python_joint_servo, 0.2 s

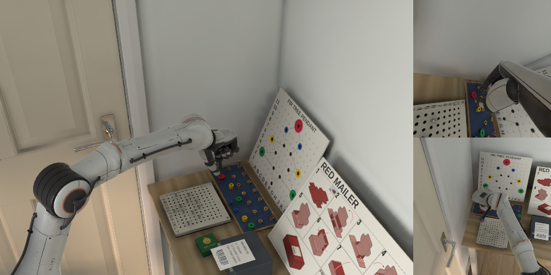R joints 8 20 84 7 42 -55, 772 -48 71, 13 -16 -98, 93 37 6, 3, tips 21 49 177, 23 83 178, 9 64 102, -14 58 91, -30 55 82. Torso joints 278. Base. Camera -246 -789 1169, 63 48 -61, 60 -80 -2
arm.servo_j([0.136, 0.355, 1.465, 0.128, 0.739, -0.959])
arm.gripper.move(0.003)
arm.move_thumb(0.021, 0.049, 0.177)
arm.move_index(0.023, 0.083, 0.178)
arm.move_middle(0.009, 0.064, 0.102)
arm.move_ring(-0.014, 0.058, 0.091)
arm.move_little(-0.030, 0.055, 0.082)
torso.move(0.278)
base.move(0.000, 0.000, 0.000)

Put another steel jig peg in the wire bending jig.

arm.servo_j([0.162, 0.510, 1.251, 0.242, 0.862, -1.185])
arm.move_index(0.022, 0.083, 0.178)
arm.move_middle(0.009, 0.063, 0.103)
arm.move_ring(-0.014, 0.057, 0.093)
arm.move_little(-0.030, 0.055, 0.084)
